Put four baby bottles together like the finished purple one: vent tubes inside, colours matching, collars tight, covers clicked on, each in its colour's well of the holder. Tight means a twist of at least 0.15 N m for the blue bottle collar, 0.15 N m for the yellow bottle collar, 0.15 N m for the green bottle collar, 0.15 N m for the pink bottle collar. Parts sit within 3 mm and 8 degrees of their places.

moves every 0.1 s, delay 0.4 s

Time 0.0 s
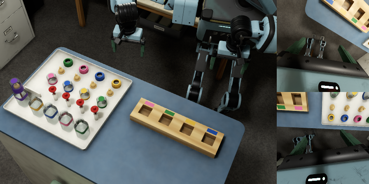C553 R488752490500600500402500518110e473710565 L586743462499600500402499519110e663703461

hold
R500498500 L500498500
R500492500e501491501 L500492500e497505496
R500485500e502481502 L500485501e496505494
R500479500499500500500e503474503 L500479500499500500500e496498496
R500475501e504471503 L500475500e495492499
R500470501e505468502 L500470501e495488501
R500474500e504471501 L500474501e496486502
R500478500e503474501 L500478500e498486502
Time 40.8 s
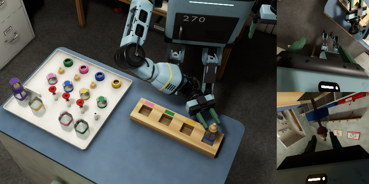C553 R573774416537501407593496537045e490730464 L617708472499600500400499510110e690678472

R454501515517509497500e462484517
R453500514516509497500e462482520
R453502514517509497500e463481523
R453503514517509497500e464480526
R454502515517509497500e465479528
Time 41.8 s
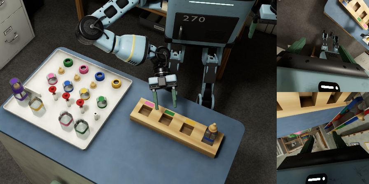C553 R525772434512553416597476499063e451712481 L617708472499600500400499510110e690678472

R459507526517509497500
R460507528517509497500
R462508531517509497500
R463509533517509497500
R464510535517509497500
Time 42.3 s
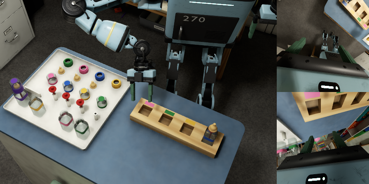C553 R501775445503576435594476475063e434704503 L617708472499600500400499510110e690678472

R466510536517509497500
R468510537517509497500
R469511538517509497500
R470513540518509498500
R472514540517509498500
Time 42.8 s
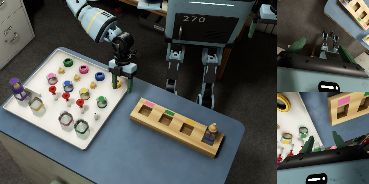C553 R480779462499593462587482453063e426703528 L617708472499600500400499510110e690678472

R473515538514507498500
R474517537510505498500
R476520536506503499500
R478523534
R484522527e506495520
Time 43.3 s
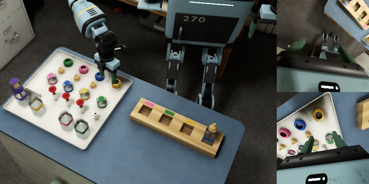C553 R464786482499600493577496436063e425706547 L617708472499600500400499510110e690678472

R491519519
R496511510
R498504503
hold
hold
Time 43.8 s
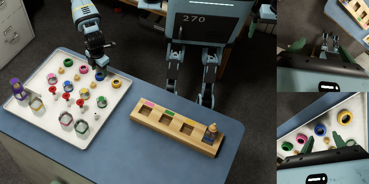C553 R452797499500600500575500434063e428707562 L617708472499600500400499510110e690678472

R502510499
R503520499e495497482
R502520500e495497481
R501513500e498498488
R500506500
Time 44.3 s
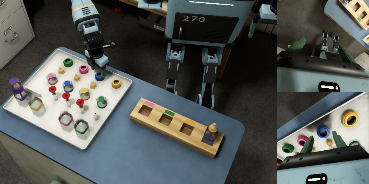C553 R451799501500600500575500434063e428706564 L617708472499600500400499510110e690678472

hold
hold
R500500500500500500477
hold
hold
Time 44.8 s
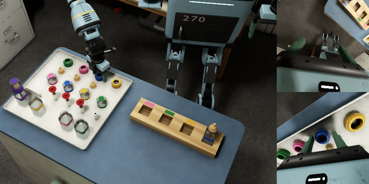C553 R452807500500600500575500433063e426705556 L617708472499600500400499510110e690678472

hold
R500497500
R501483499500498500492
R504468497500496500500
R514462489500493500500
R525463481500489500500
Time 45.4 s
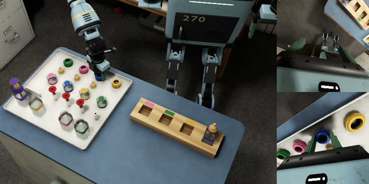C553 R452807500500600500575500433045e426705556 L617708472499600500400499510110e690678472

R533468474500486500500
R536473471501486500500
R538477470501487500500
R540479469500486499500
R541481469500486499500
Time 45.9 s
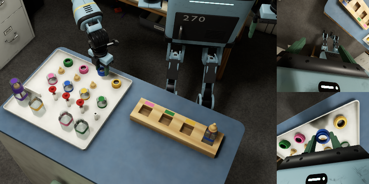C553 R458791496500600499582500442045e427704559 L617708472499600500400499510110e690678472

R541482469500486500500e504497440
R542483468500486500500e509494438
R541485468500487500500e514494440
R542486469500487499500e520494442
R542487468500486499500e523492445
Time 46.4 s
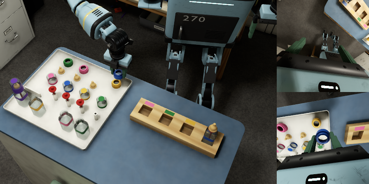C553 R480779481500600500594500466045e425706533 L617708472499600500400499510110e690678472

R542488468499486499500e528492448
R543489468499486500500
R543489468500486500500
R542490469500486500500
R542492469500486499500
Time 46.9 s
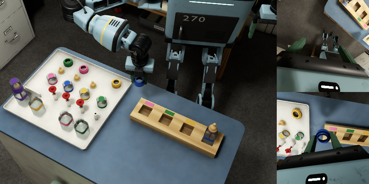C553 R503770465500600501600500492045e436702500 L617708472499600500400499510110e690678472

R542493468500487499500e539495467
R542494468500487500500
R542494468499486500500
R543497468499486500500
R543498468499486499500
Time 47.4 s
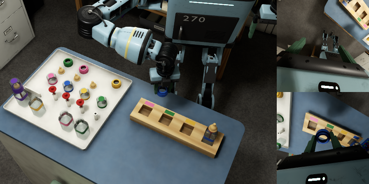C553 R526765448500600501598500519045e456700476 L617708472499600500400499510110e690678472

R542499468500486500500
R541500468500486500500e549501485
R542503468499486500500e551503488
R540505469499487500500e551506492
R531506476499487500500e542507496
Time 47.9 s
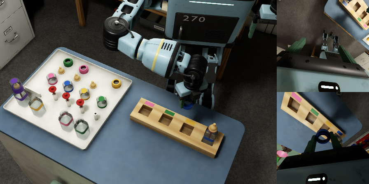C553 R551762431500600501590500544045e481699462 L617708472499600500400499510110e690678472

R520505484499487499500e528505499
R509503492499492499500
hold
hold
hold
